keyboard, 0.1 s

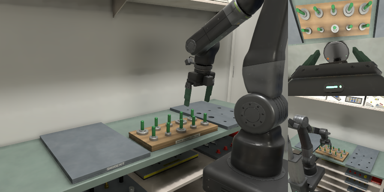R 218 233 916, -8 99 11, 82 0 58, 110. Base. Camera 420, 0 23 97, 100 0 0

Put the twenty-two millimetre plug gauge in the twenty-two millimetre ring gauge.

esc
